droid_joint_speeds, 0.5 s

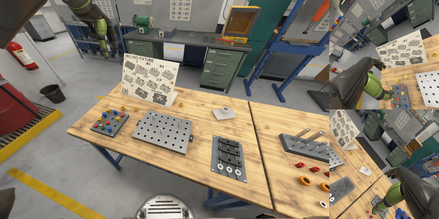R joints 32 111 13 95 111 -96 10, 310 -472 475, 0 0 -100, 100 0 0, 96, tips 15 -12 123, 21 106 124, 4 106 125, -13 107 122, -28 104 102. L joints 113 37 -75 84 78 -96 46, 549 187 425, -1 0 -100, -100 -2 1, 73, tips 15 -2 124, 24 -90 125, 6 -92 125, -10 -40 66, -22 -39 60. Torso joints 462. Base. Head -1 46. Camera 102 -4 572, 69 -1 -72, -2 -100 0

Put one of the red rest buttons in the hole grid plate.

[0.01, -0.01, -0.01, 0.00, -0.01, 0.00, 0.00, 0.00, 0.000, 0.000, 0.000, 0.000, 0.000, 0.000, 0.000, 0.000, 0.000, 0.000, 0.000, 0.000, 0.000, 0.000, 0.000, -0.37, 0.25, -0.17, 0.39, -0.30, 0.25, 0.38, 0.66, 0.000, -0.034, 0.000, 0.000, 0.031, 0.000, 0.000, 0.030, 0.000, 0.000, 0.000, 0.000, 0.000, 0.000, 0.000, 0.002, 0.000, 0.000, 0.000, 0.00, 0.00]
